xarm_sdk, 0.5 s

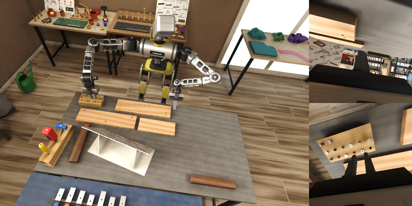R 476 -417 863, -1 0 -100, -7 100 0, 21. L 398 221 826, 86 6 -50, -7 100 0, 0. Base. Camera 1261 138 1921, -62 -6 -78, -19 98 8
right.set_servo_cartesian([476.3, -416.7, 863.1, 179.7, -0.4, -176.1])
right.set_gripper_position(163)
left.set_servo_cartesian([397.5, 220.7, 826.4, 179.5, 59.9, -176.4])
left.set_gripper_position(0)
base.move(0.0, 0.0, 0.0)

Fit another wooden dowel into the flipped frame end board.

right.set_servo_cartesian([481.6, -439.8, 848.2, 180.0, -0.3, -176.0])
left.set_servo_cartesian([397.5, 220.6, 826.2, 179.5, 59.9, -176.4])
base.move(-0.1, 0.0, 0.0)
